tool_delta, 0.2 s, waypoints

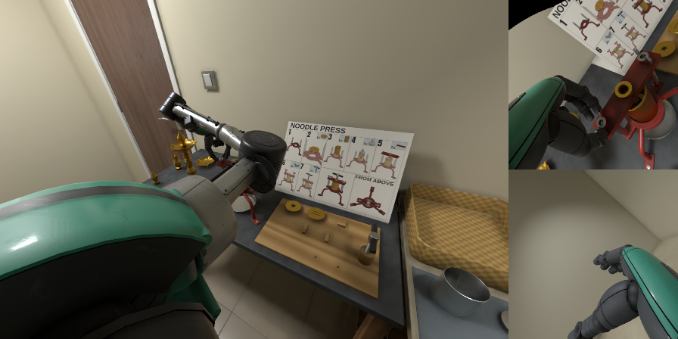R 545 143 -231, 12 -11 99, 97 -21 -14, 96, tips 15 -12 123, 21 106 124, 4 106 125, -13 107 122, -28 104 102. L -149 305 585, 0 100 1, -86 0 -52, 21, tips 16 -29 124, 24 -65 125, 6 -64 125, -10 -40 66, -22 -40 60. Base. Head 52 29. Camera 519, -4 54 84, 100 8 0

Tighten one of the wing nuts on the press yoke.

R500500500 L499500500500500529486t489494497i500505498m500500500r500500500l500500499 B500500500 E497501
